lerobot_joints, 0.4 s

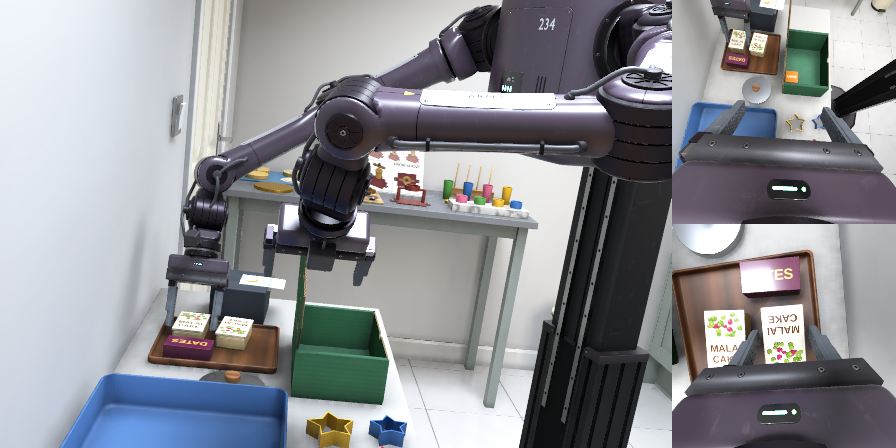R joints 53 28 -77 30 -52 14 16, 580 -268 32, 14 40 -91, 94 -34 0, 70. L joints 66 43 -75 81 -71 23 19, 492 102 258, -19 -64 -74, -96 29 -1, 110. Torso joints 925. Base. Camera 816 956 547, -37 -90 -23, -93 35 12
{"right_j1.pos": 53.2, "right_j2.pos": 28.3, "right_j3.pos": -77.2, "right_j4.pos": 30.3, "right_j5.pos": -52.4, "right_j6.pos": 13.7, "right_j7.pos": 15.7, "right_grip.pos": 64, "left_j1.pos": 65.8, "left_j2.pos": 43.3, "left_j3.pos": -75.2, "left_j4.pos": 81.4, "left_j5.pos": -71.2, "left_j6.pos": 22.8, "left_j7.pos": 19.0, "left_grip.pos": 100, "t1.pos": 925.1, "forward.pos": 0.0, "left.pos": 0.0, "turn_left.pos": 0.0}

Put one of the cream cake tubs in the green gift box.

{"right_j1.pos": 53.3, "right_j2.pos": 27.5, "right_j3.pos": -77.5, "right_j4.pos": 29.0, "right_j5.pos": -52.1, "right_j6.pos": 14.0, "right_j7.pos": 15.5, "right_grip.pos": 64, "left_j1.pos": 65.8, "left_j2.pos": 43.3, "left_j3.pos": -75.2, "left_j4.pos": 81.4, "left_j5.pos": -71.2, "left_j6.pos": 22.8, "left_j7.pos": 19.0, "left_grip.pos": 100, "t1.pos": 925.1, "forward.pos": 0.1, "left.pos": 0.0, "turn_left.pos": 0.0}
